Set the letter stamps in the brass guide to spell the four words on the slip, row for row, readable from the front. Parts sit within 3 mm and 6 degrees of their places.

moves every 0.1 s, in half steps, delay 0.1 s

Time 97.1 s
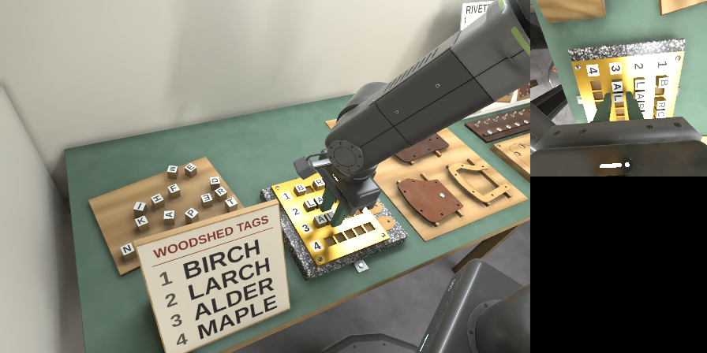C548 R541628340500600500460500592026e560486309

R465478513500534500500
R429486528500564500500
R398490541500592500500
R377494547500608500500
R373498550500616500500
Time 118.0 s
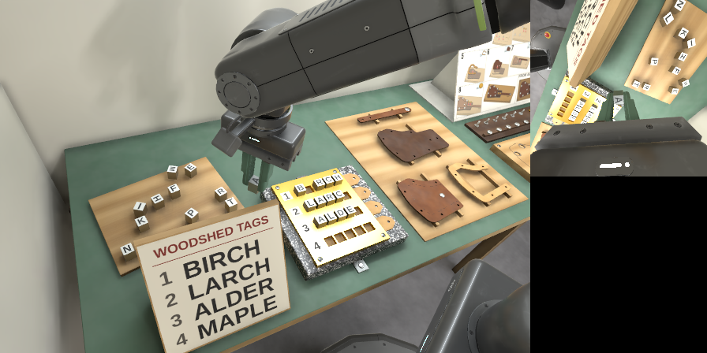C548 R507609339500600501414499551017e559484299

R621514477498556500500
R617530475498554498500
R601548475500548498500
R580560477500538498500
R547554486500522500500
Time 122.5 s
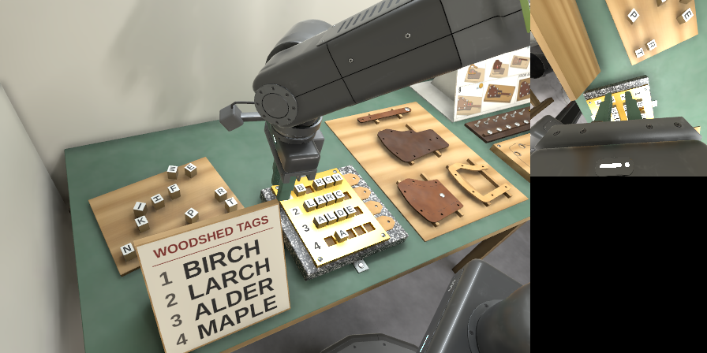C548 R511610339501600500479500598023e560483300

R380500515500520502500
R380498513500522502500
R380502511500522502500
R381518507500520502500
R383540503500520500500
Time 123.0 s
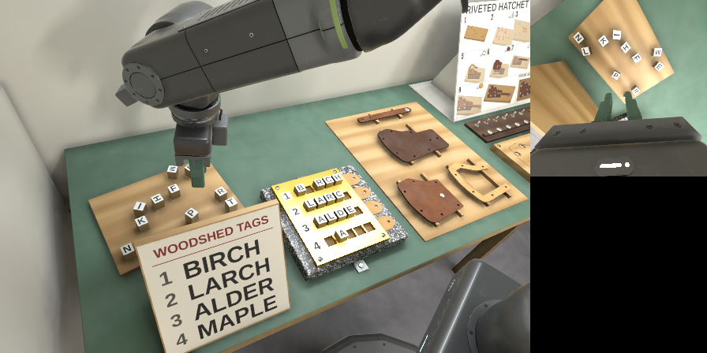C548 R478611343501600500499500600023e540496304

R398562500502518500500
R418576500502514502500
R452568500500508502500
R484550500
R500524502
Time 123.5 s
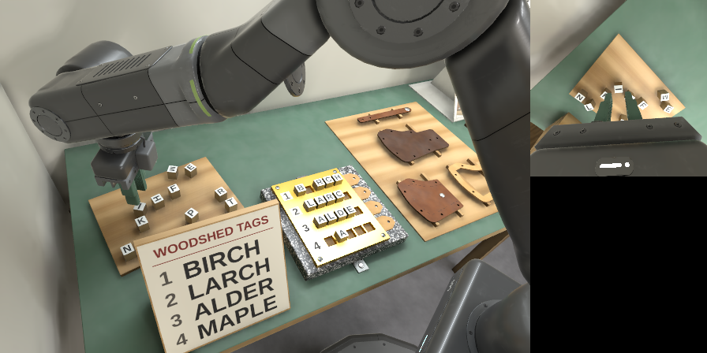C548 R452627344501600500514500599023e520517306

hold
R504500500
hold
R502500500
R502510500500502502500
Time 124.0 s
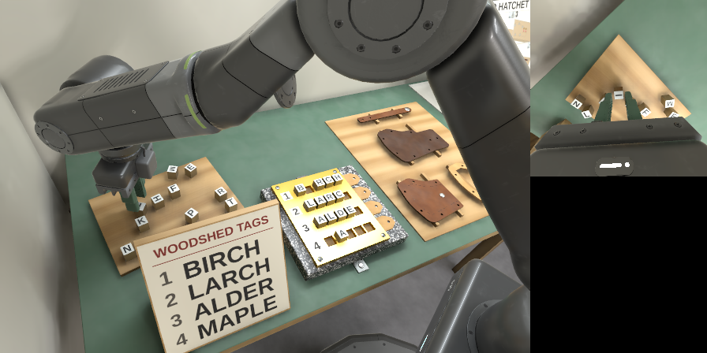C548 R452631344501600500514500599023e518519306

R504524500
R504524500
R502518500
R502508500
hold
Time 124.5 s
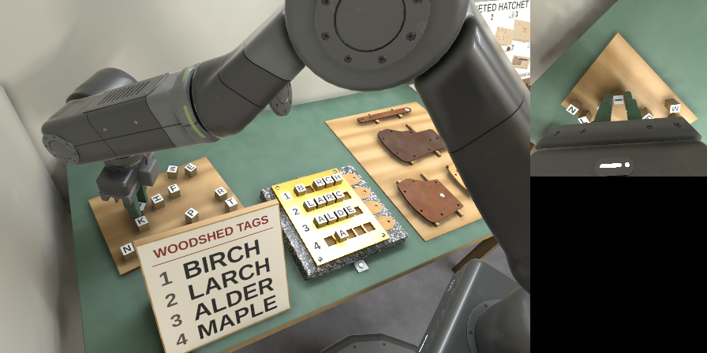C548 R452636344500600500515500599023e517521307

hold
R502498498500500500477
hold
R502498500
hold
hold
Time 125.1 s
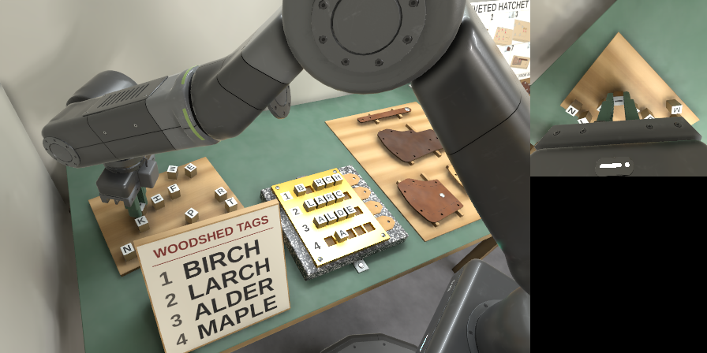C548 R452636344500600500515500599017e517521307

hold
hold
R504498500
hold
R504496500
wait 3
R502472500
R506448501
R520440502500498500500
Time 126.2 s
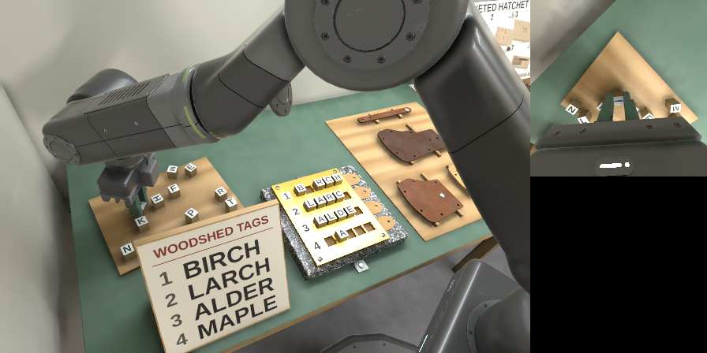C548 R452634344500600500515500599017e518520307

R538450506500492500500
R571460513500486500500
R601472519500480500500
R618482523500478500500
R623492522500476498500
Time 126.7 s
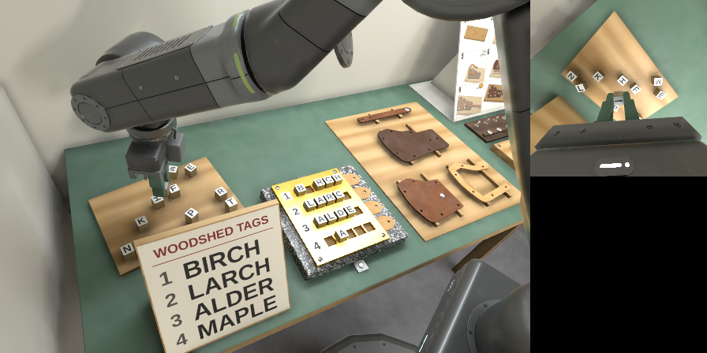C548 R467622347500600500505500600017e529506307

R625498522500476498500
R625498522500476500500
R625498522500474500500
R625498522500474498500
R625502522500476498500
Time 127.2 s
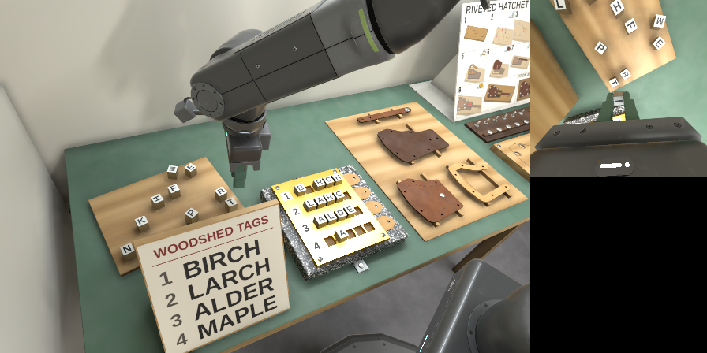C548 R500621353499600500481500598017e546493310

R621504521500478500500
R605508518502480500500
R585510514502482498500
R551510509500490498500
R522506504500496500500
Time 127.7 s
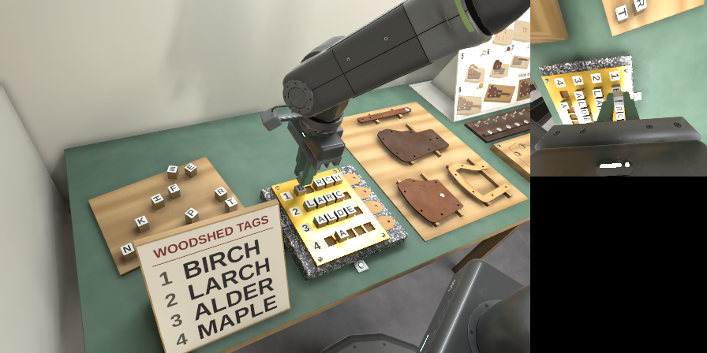C548 R530623358500600500462500592017e559488315

hold
hold
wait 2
R500500498
R500500496
hold
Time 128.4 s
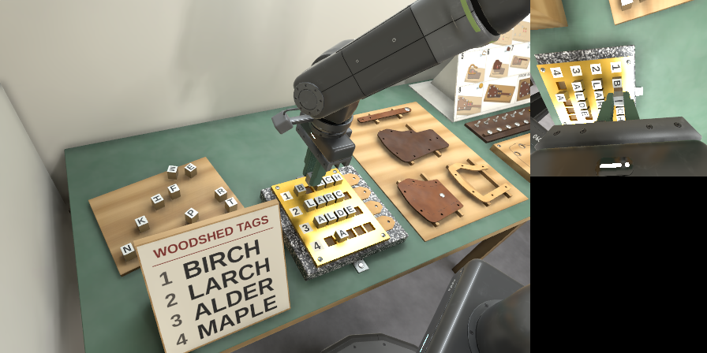C548 R533624359500600500460500592017e560488316

hold
hold
R500512500
R500524500
R502524500
R502520498
